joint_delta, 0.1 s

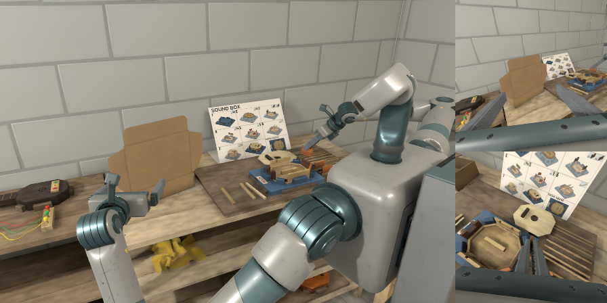R joints 122 79 -121 128 -114 57 49, 590 -403 141, 64 9 -77, 14 -99 0, 7. L joints 13 45 44 124 -82 81 -14, 511 434 289, 77 -61 -17, -62 -79 3, 128. Torso joints 616. Base. Camera -262 704 737, 72 -55 -41, -61 -79 -2

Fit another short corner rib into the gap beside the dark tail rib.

R516484478442609424314493 L502503499500501500503500 T497 B500500500
